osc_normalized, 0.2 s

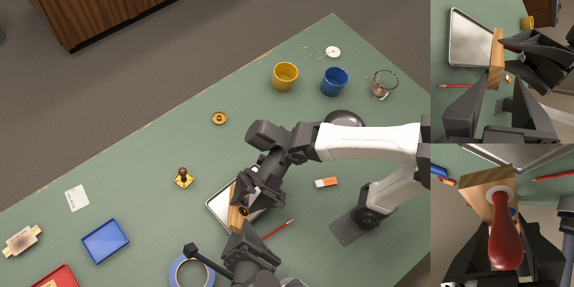R 240 -10 107, -33 81 -49, -72 -55 -42, 47. L 191 30 137, 58 -67 -45, -2 -57 82, 42. Camera 50 205 982, 37 -26 -89, -53 -85 2

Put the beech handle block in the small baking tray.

[-0.009, 0.010, 0.012, 0.006, 0.015, 0.002, 0.01, -0.075, 0.106, 0.150, -0.044, 0.057, 0.037, -0.10]
